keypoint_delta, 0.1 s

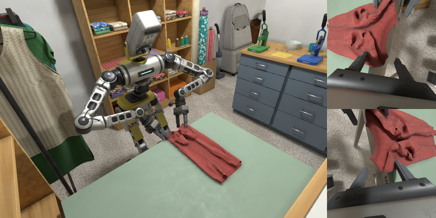R -48 751 796, 66 73 -18, 49 -60 -64, 76. L 65 751 885, 1 73 -68, -49 59 64, 76. Base. Camera 1523, -4 57 82, 100 7 0

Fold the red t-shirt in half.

R500500500501499499497505504 L500501500502497497498503503
